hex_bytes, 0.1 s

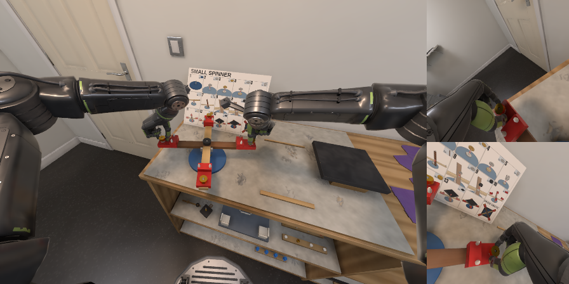R 153 376 409, 0 100 0, 54 0 84, 12, tips 16 27 124, 15 65 126, 6 45 63, -10 43 56, -22 42 51. L -202 375 420, 0 100 0, 96 0 -29, 12, tips 15 -27 125, 15 -66 126, 7 -43 74, -10 -40 66, -21 -39 60. Base. Head 3 44. Camera 512, 0 69 72, 100 0 0

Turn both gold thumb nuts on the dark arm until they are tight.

8058018098028025B6C737F27ED80080281A80180180B8268057ED8297FB7F380E8008008008017FF8DCEE0800800800800800800800800800800800800800800800800800800800800
